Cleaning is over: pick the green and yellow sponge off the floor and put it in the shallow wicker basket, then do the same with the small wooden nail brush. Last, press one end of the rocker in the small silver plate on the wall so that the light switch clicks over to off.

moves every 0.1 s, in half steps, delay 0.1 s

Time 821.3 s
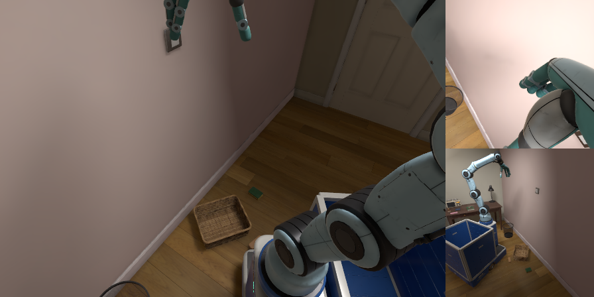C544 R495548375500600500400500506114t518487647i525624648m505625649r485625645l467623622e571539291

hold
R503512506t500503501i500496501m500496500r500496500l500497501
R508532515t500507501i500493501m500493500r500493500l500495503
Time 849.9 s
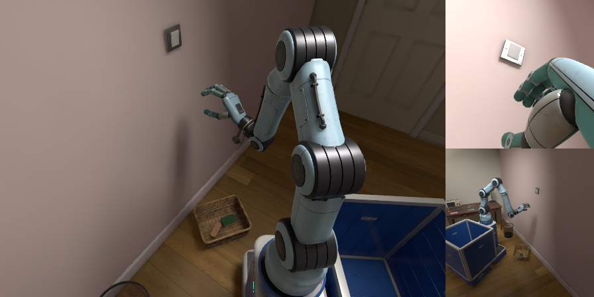C544 R488640461416521551497406533053t518520648i525591649m505591649r485593645l467594630e546560380

R494368512520510526500
R494370512518510525500
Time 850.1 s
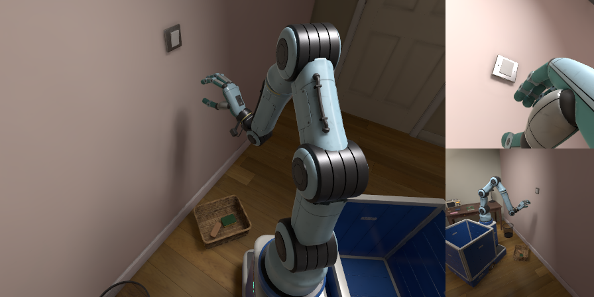C544 R487628462417511554506404528053t518520648i525591649m505591649r485593645l467594630e545557375

R494368511518508525500
R496372512517508524500
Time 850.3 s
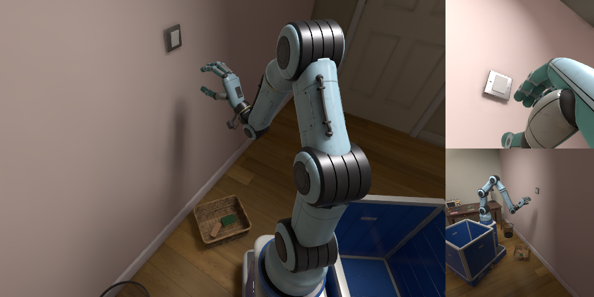C544 R486616463418502557513403522053t518520648i525591649m505591649r485593645l467594630e544554371

R496380512515508523500
R497402510513506518500
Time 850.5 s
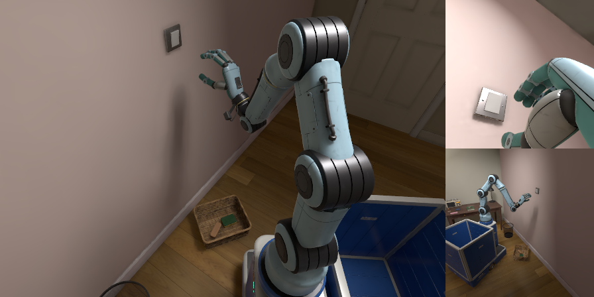C544 R486605465419493559521404517053t518520648i525591649m505591649r485593645l467594630e544552367

R496426507510504512500
R497458505
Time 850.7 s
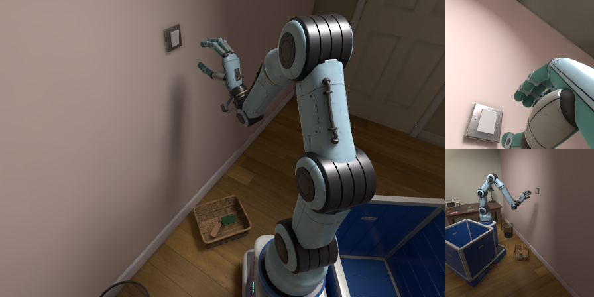C544 R486597465420488559525404514053t518520648i525591649m505591649r485593645l467594630e544550364

hold
hold
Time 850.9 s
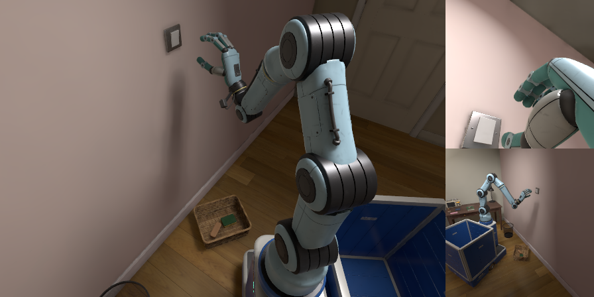C544 R486595466421487559526404513053t518520648i525591649m505591649r485593645l467594630e544550363

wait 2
Rt506502500i500505500m500501500
Rt536520497i501524499m500514502r500505501l500501500
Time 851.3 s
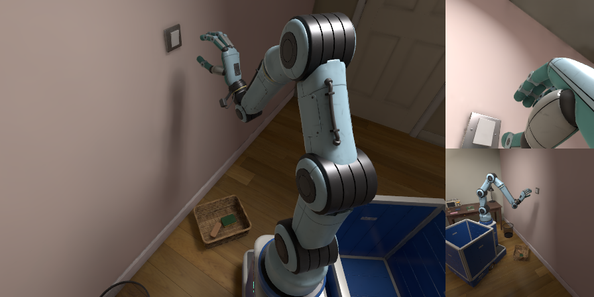C544 R486595466421487560526404513053t518520648i525592649m505592649r485593645l467594630e544550363

Rt559546483i503549490m500540501r499523501l497511498
Rt557569462i506567471m500567489r496551493l493523494
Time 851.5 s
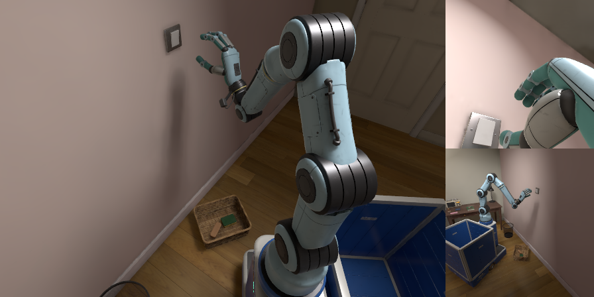C544 R486595466421487560526404513056t540529648i526607649m505600651r485596645l467595630e544550363

Rt523578448i505553469m501566478r495566477l488543479
Rt487564455i503528478m501543478r496552473l489541474
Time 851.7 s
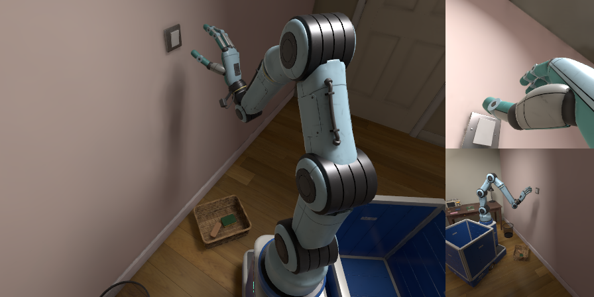C544 R486595466421487560526404513057t584574624i530652632m505646647r483630643l462611626e544550363

Rt483534475i501510489l493525480
Rt490509495i499499501m500503497
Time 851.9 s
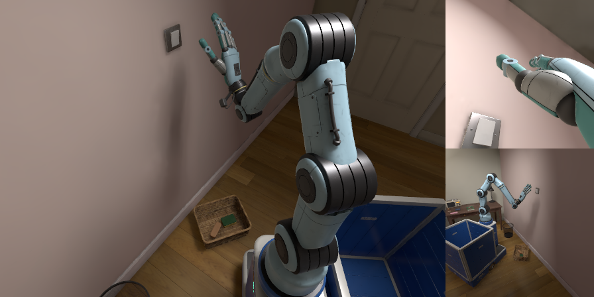C544 R486595466421487560526404513035t576617592i531668618m505673631r480665623l454641607e544550363

Rt500490508i492474522m499473516r500492507l500500499
Rt494474515i488434536m499418516r502448524l503475517
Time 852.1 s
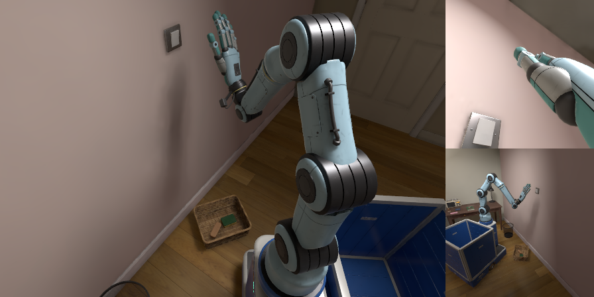C544 R486595466421487560526404513032t570620591i531668618m505673630r480669619l453644603e544550363

Rt480459513i491402527m501386476r506396504l512426514
Rt464449501i497415509m503413448r508395458l519407481
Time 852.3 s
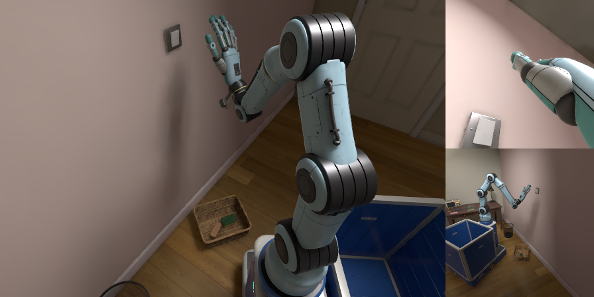C544 R486595466421487560526404513000t566605603i521626647m504617650r481637639l455630615e544550363

Rt464455492i501449496m503460445r506434440l516431454
Rt478473492i501484497l511475458
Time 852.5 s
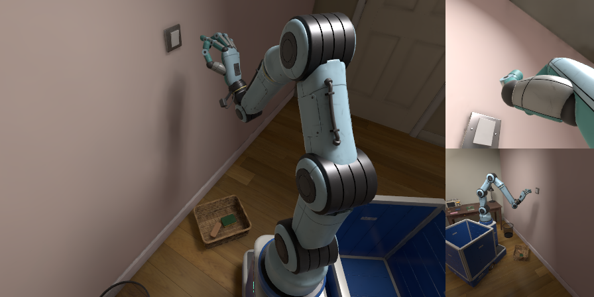C544 R486595466421487560526404513000t543573603i520567651m507556605r487555609l465555605e544550363

Rt490490495i500497499m500498491l504497482
Rt497498498i500497499m500499497r500500493l501499493
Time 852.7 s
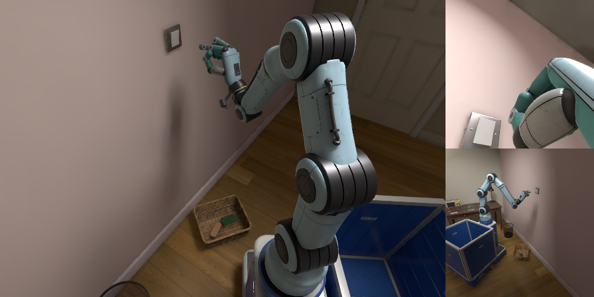C544 R486595466421487560526404513000t529555598i520559649m508552590r488548584l473546577e544550363

R494496503t497497498m500500499l500500495
R478488511
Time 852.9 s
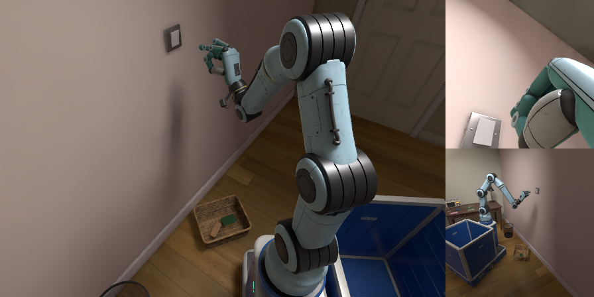C544 R486595466421487560526404513000t527555597i520558648m507552589r488548581l474545574e544550363

R457478523l500501498
R437470535
